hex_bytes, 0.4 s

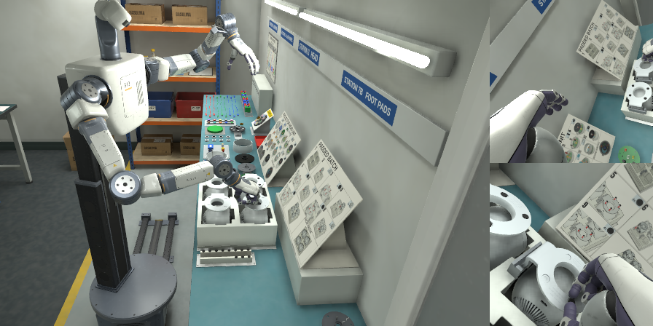R 42 767 1104, 4 100 2, 96 -4 27, 0, tips 18 34 106, 19 56 108, 7 44 70, -10 41 63, -21 40 56. L -5 357 1564, 0 100 0, -81 0 59, 96, tips 15 21 118, 21 -114 119, 4 -115 121, -13 -115 117, -28 -113 96. Base. Camera 929, 2 47 88, 100 -4 0

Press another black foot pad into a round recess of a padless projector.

800800800800800800F2B8007D78097F383E8028018008168027FE80E800800800800800800800800800000800800800800800800800800800800800800800800800800800800
